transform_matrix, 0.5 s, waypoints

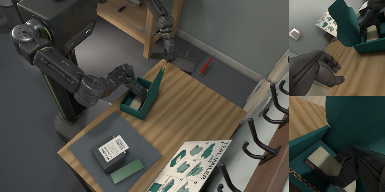R 439 59 849, 0 0 -100, 99 13 0, 44, tips 12 12 105, 19 69 105, 4 69 106, -10 69 102, -23 63 92. L 461 305 950, 11 -9 -99, -76 64 -14, 18, tips 13 -24 105, 17 -54 105, 4 -54 105, -10 -55 102, -23 -57 92. Base. Camera 759 -546 1868, -25 51 -83, 85 52 7
right matrix: -0.135 0.991 -0.001 0.439 0.991 0.135 0.002 0.059 0.002 -0.001 -1.000 0.849; gripper: 0.044; thumb: 0.012 0.012 0.105; index: 0.019 0.069 0.105; middle: 0.004 0.069 0.106; ring: -0.010 0.069 0.102; little: -0.023 0.063 0.092
left matrix: -0.643 -0.758 0.106 0.461 -0.766 0.637 -0.088 0.305 0.000 -0.138 -0.990 0.950; gripper: 0.018; thumb: 0.013 -0.024 0.105; index: 0.017 -0.054 0.105; middle: 0.004 -0.054 0.105; ring: -0.010 -0.055 0.102; little: -0.023 -0.057 0.092
base: 0.000 0.000 0.000

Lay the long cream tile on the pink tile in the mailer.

right matrix: -0.143 0.990 0.001 0.439 0.990 0.143 0.002 0.058 0.002 0.001 -1.000 0.845; gripper: 0.052; thumb: 0.012 0.007 0.104; index: 0.019 0.074 0.105; middle: 0.004 0.074 0.106; ring: -0.010 0.074 0.102; little: -0.023 0.069 0.092
left matrix: -0.643 -0.758 0.106 0.460 -0.766 0.637 -0.088 0.305 0.000 -0.138 -0.990 0.950; gripper: 0.017; index: 0.018 -0.055 0.106; middle: 0.003 -0.054 0.105; ring: -0.011 -0.055 0.102
